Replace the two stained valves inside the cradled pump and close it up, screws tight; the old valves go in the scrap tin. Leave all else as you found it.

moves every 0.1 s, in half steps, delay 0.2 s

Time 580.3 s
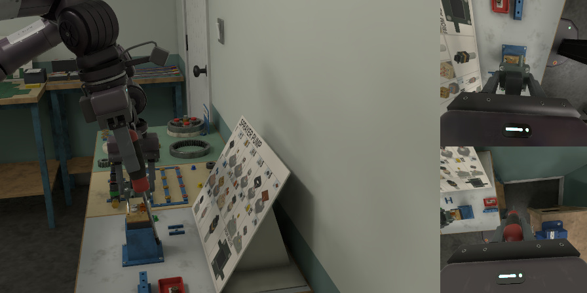C519 R465572439521598502517499401029e392509392 L450620522500600500401500483058e409526580

L497516501
L498514499
L498514499501500498500
L497516501
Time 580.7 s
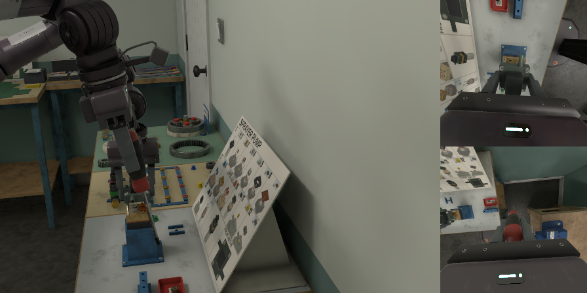C519 R465572439521598502517499401029e392509392 L449623522499600500401499483058e410528580

L497516501
L497510501
hold
hold
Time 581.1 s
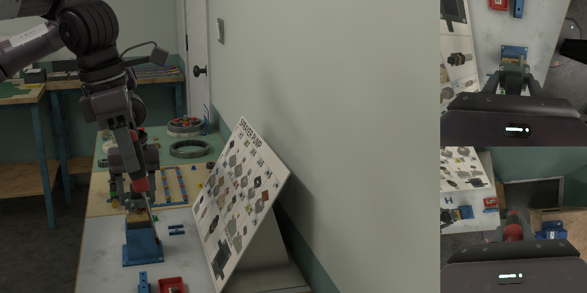C519 R465572439521598502517499401029e392509392 L449627521500600500401500483058e411530580

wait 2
L497504503
L497510503
L497512501
L497510501
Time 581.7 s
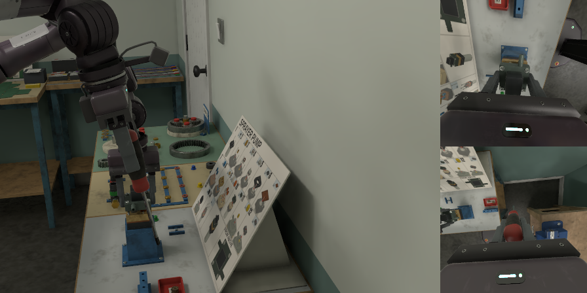C519 R465572439521598502517499401029e392509392 L449628521500600500401500483058e412530580

L497508503
hold
hold
L497500501500500500521
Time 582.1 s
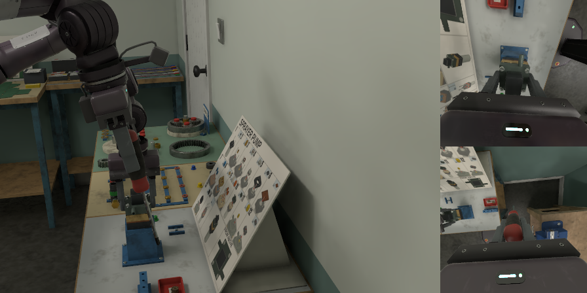C519 R465572439521598502517499401029e392509392 L449630521500600500401500483058e412532580

hold
hold
hold
hold
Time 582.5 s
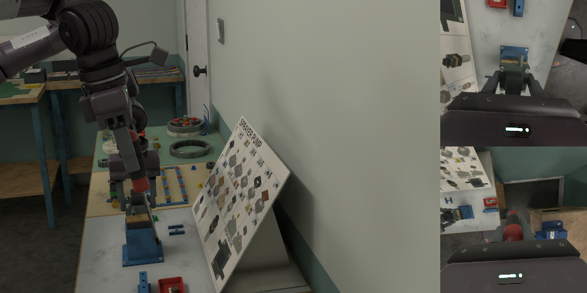C519 R465572439521598502517499401029e392509392 L449630521500600500401500483066e412532579

hold
R497498503
R494500525497492501500 L499478504498500499500e492486504
R491502554497482503500 L497454510494500498500e481474515
R488502578497474503500 L493452534478500495500e453480567
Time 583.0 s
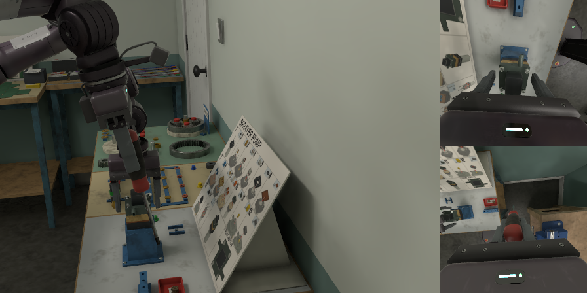C519 R465572439520598502518498402029e392509392 L449630521500600500401500483079e412532579

R486502590494470504500 L487466559460500493500e422508624
R485504600494468504500 L485472573450500492500
R483506610494464504500 L483474579446500491500
R484508615494460506500 L485476573446500491500
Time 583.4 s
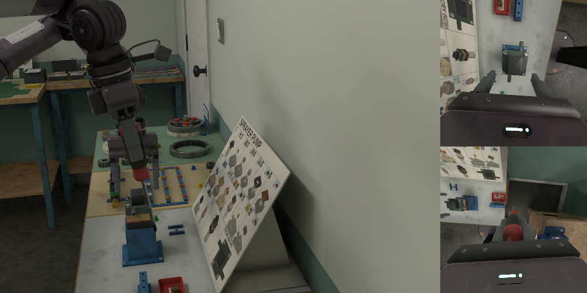C519 R463573456517599502537496407029e397505400 L448621530504598480401500483079e402529595

R483508618494458506500e536482598 L488480557456500492500
R482508620496458507500e530486604 L492486539470498495500
R482508620498458508500e526494607 L496492518486498498500
R485510619498456508500e521500612
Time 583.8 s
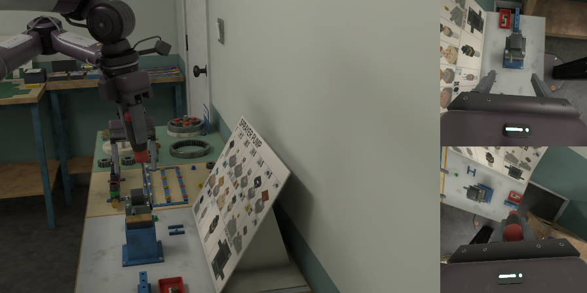C519 R459575483511599501564494423029e404501418 L446617544510584447401500483079e376541619

R484510621498456508500 L499498497500500500500
R482508620498458506500
R483506612498460506500
R485506594498466506500
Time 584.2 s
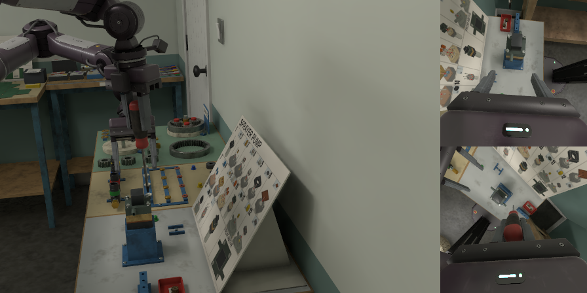C519 R457577506505600501583496445029e408501442 L445616546510582443402500482079e372544621

R489514560499478504500
R495522528500488500500
R498514506
hold
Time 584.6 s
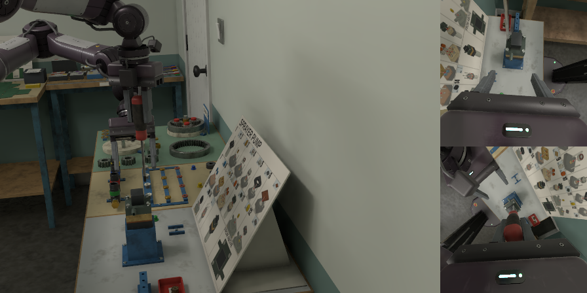C519 R454580528501600499595499467029e407504463 L445616546510582443402500482079e372544621

R497498495502500501500
hold
hold
hold
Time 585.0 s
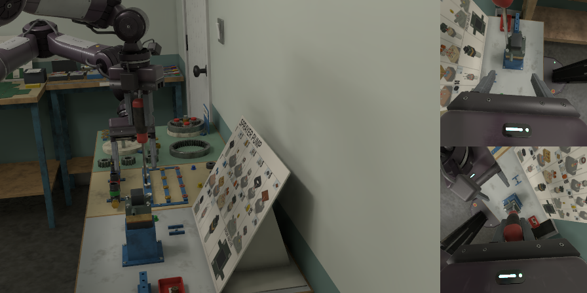C519 R454582528501600500595499469029e407505463 L445616546510582443402500482079e372544621

hold
hold
hold
hold
R498498493 L499498496
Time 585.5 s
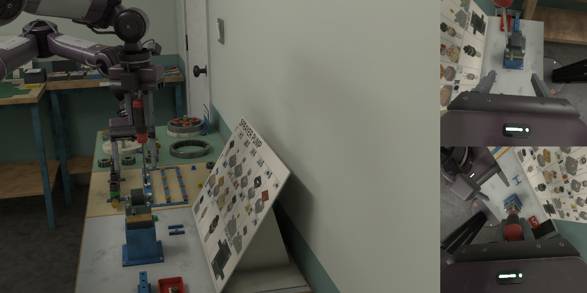C519 R454582529501600500595500470029e408505463 L445616546510582443402500482079e372544621

L500498494
hold
hold
R497500497
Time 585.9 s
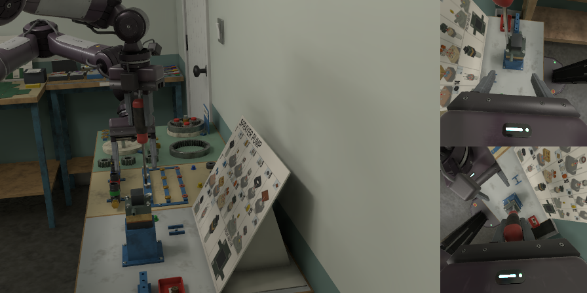C519 R454582528501600500595500469029e408505463 L446616545510582443402500482079e372544621

hold
R497502497500474500500
R499504496500430500500
R499506496500404500500
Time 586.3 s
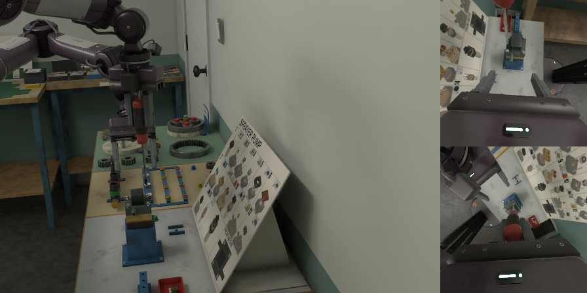C519 R454582528501600500595499470029e408505463 L446616545510582443402500482079e372544621

R497508497500398500500
R497508497500398500500
R499508497500398500500
R499508497500398500500
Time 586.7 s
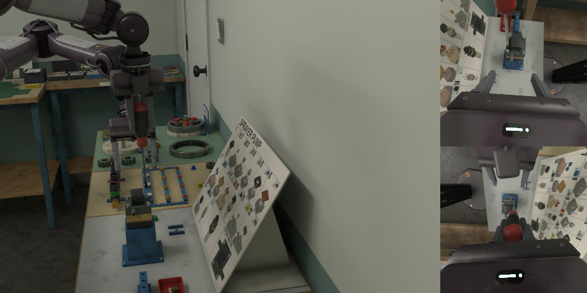C519 R454584528500600500595500532029e404502463 L446616545510582443402500482079e372544621

R497508497500398500500
R497506497502424501500
R497504497502466501500e510508503
R499502497
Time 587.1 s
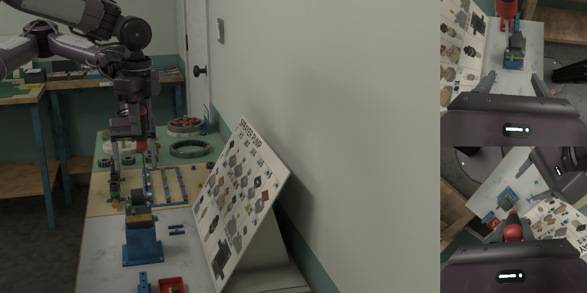C519 R454587528500600500538500593029e400500465 L446616545510582443402500482079e372544621

R499502497
hold
R497500497
hold
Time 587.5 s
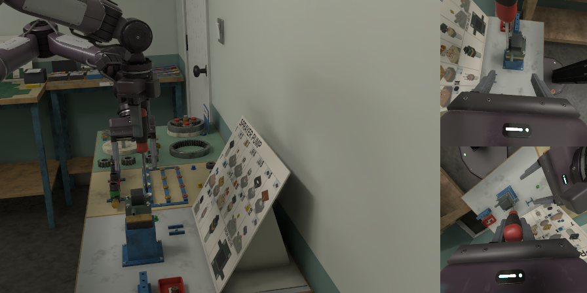C519 R454587528500600501530500595029e401500464 L446616545510582443402500482079e372544621

hold
hold
R499506497
R499514497500508500500
R499512497500550500500
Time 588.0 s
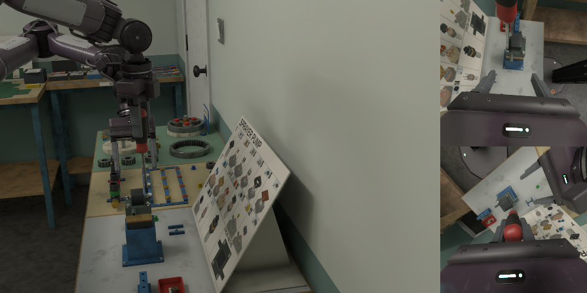C519 R454588528500600501531500595029e401500464 L446616545510582443402500482079e372544621

R499510497498594499500
R499508497500614500500
R499508497500618500500
R499508496500618500500
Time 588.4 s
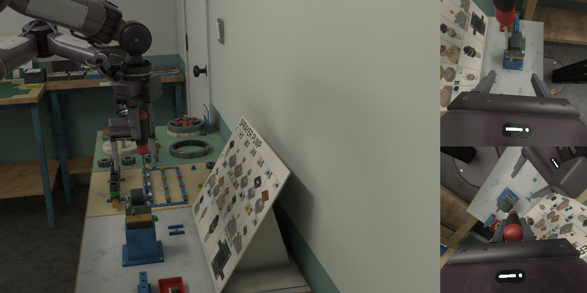C519 R454589528500600500563500578029e404502464 L445616545510582443402500482079e372544621

R497508495501620498500
R497508495499620497500
R497508497498620499500
R499508496498620499500e520524509
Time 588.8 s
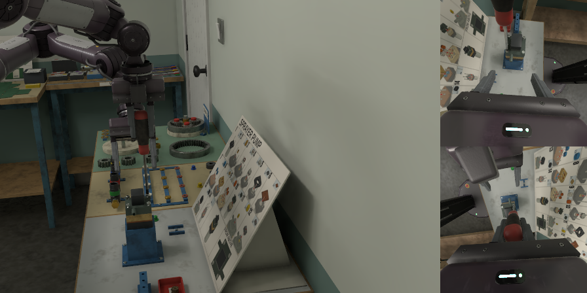C519 R454589528500600501600500500029e409507462 L445616545510582443402500482079e372544621

R499506496498618499500e508512509
R497506495498618499500e501506509
R497508495499620497500e501506509
R497508495499620497500e499504510
